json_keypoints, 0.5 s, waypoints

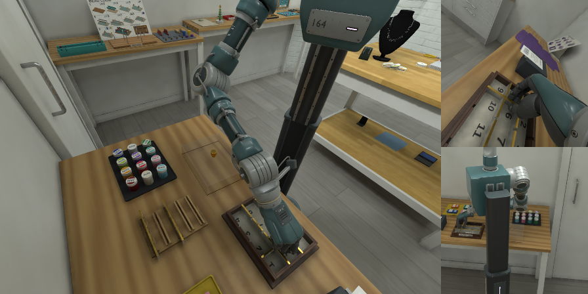R 448 125 36, 1 9 -100, 38 92 8, 3, tips 15 38 124, 24 56 126, 6 56 126, -10 40 63, -21 38 55. Base. Camera 735 96 586, -61 -38 -69, -56 83 4
{"arm": {"points": [446.4, 115.0, 155.4, 443.4, 114.5, 34.9, 452.1, 136.0, 36.8], "thumb": [14.7, 37.8, 124.5], "index": [23.9, 56.3, 125.8], "middle": [6.2, 55.9, 126.5], "ring": [-9.8, 40.0, 62.8], "little": [-20.8, 38.1, 54.8]}, "base": [0.0, 0.0, 0.000]}

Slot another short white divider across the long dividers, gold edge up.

{"arm": {"points": [448.5, 109.3, 174.4, 443.8, 104.9, 53.5, 455.8, 134.3, 56.1], "thumb": [14.7, 33.6, 124.4], "index": [23.9, 60.7, 125.8], "middle": [6.2, 61.4, 125.5], "ring": [-9.8, 40.0, 65.2], "little": [-20.8, 38.1, 57.8]}}
